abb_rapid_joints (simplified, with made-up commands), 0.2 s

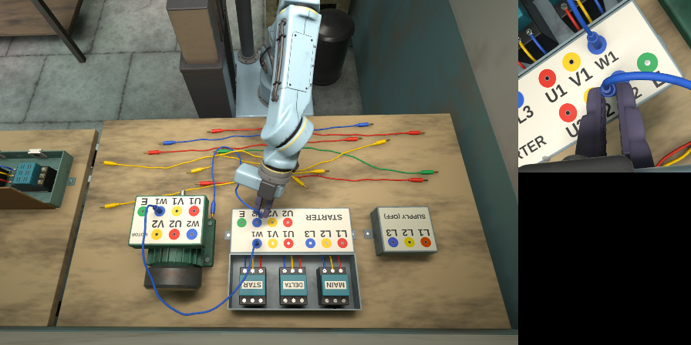R joints 72 15 -24 101 -22 34 20, 0 -558 118, -25 -58 -78, -92 39 1, 10. Torso joints 292. Base. Camera 13 -753 779, -3 40 -92, 100 -1 -4
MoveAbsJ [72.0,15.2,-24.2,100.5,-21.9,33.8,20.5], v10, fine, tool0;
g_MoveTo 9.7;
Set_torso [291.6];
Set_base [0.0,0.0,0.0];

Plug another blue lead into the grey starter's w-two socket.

MoveAbsJ [73.8,15.1,-23.4,103.5,-20.0,26.2,20.2], v80, fine, tool0;
g_MoveTo 0.2;
Set_base [0.1,0.0,0.0];
